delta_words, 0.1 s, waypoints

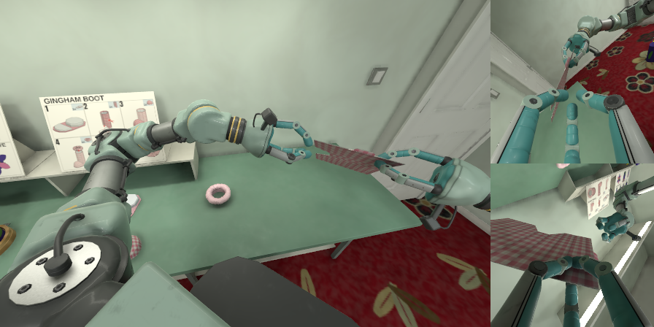R 320 247 293, -75 9 66, -38 -87 -31, 0, tips 0 -6 145, 4 3 145, -9 3 146. L 139 224 318, 96 25 -9, -11 7 -99, 15, tips 0 16 146, 13 -8 146, -13 -8 146. Base. Head 30 40. Camera 628, 0 65 76, 100 0 0

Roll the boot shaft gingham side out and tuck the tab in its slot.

R right 1 down 1 tipaway 2 ccw 1 open 22t500519488i477486480m527487479 L right 24 down 1 near 27 tipaway 2 ccw 1 open 2t500501500i501499501m499499501 B500500500 E499501
